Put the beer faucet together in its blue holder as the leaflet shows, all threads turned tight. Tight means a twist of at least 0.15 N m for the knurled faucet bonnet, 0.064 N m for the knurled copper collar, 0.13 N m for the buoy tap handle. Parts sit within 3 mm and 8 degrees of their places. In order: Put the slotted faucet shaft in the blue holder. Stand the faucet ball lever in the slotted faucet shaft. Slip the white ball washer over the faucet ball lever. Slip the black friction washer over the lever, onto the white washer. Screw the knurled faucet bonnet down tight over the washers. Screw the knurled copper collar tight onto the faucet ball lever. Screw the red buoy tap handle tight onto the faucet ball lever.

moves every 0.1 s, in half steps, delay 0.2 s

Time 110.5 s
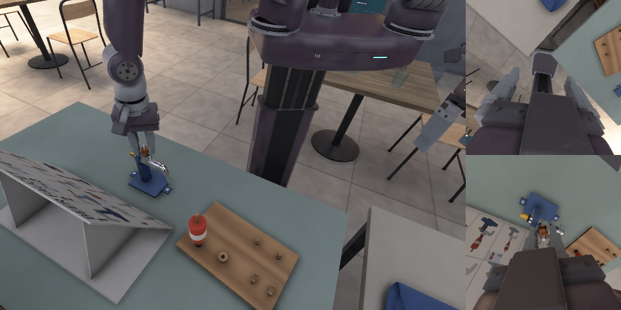C544 R454611364501600500592499538027e476488378 L611570335500600500401500487094e618456376

R501498502500384500500
R502498503500384500500
R504498502500382500500
R504498502498384501500
R501498502498384501500
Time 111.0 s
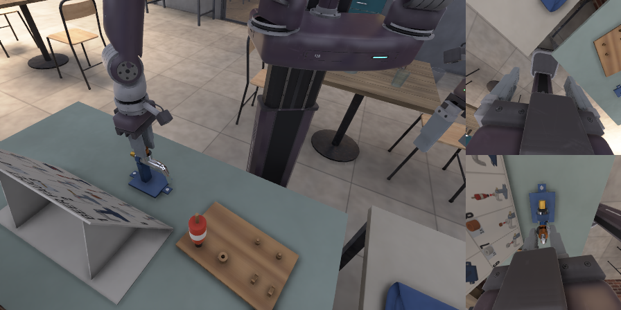C544 R454611364501600501511499599027e476489378 L611570335500600500401500487094e618456376

R501498502500384500500
R502498503500384500500
R501498502500384500500
R501498502500384500500
R501498502500382500500
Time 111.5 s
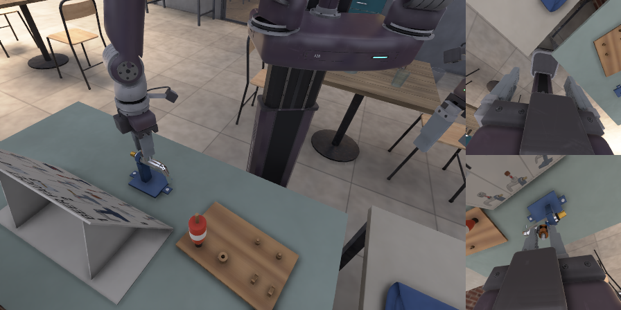C544 R454611364501600500418501557027e476489378 L611570335500600500401500487094e618456376

R502498503498382501500
R502498503498384501500
R501496502500386500500
R501496502500388500500
R501498502498422501500
